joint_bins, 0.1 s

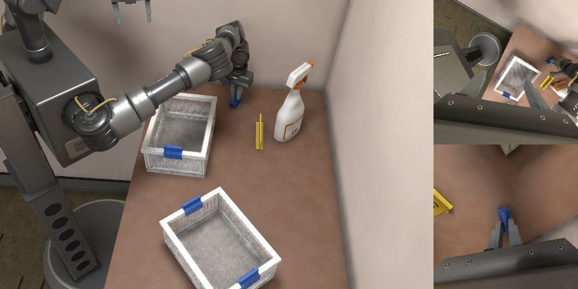R joints 101 7 -121 57 -70 25 -62, 655 -168 47, 0 0 -100, -40 92 0, 13. L joints 156 0 -101 93 -70 65 70, 348 -14 429, 0 0 -100, 87 -49 0, 80. Torso joints 739. Base. Camera -165 -1051 1166, 41 50 -76, 78 -62 1

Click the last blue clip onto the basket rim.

127 128 128 128 128 128 128 26 128 128 128 128 128 128 128 186 128 128 128 128
